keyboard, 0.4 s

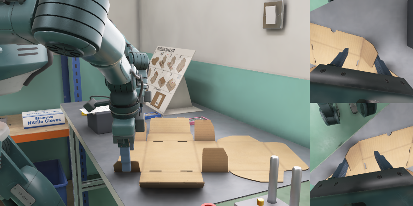R -70 307 766, 1 97 25, 3 -25 97, 75. L -60 308 1017, -1 97 -24, 4 24 97, 75. Base. Camera 358, 0 22 97, 100 1 0

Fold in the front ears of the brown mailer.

R> r10 w14 i1 x1 L> a1 r9 s14 k1 x1
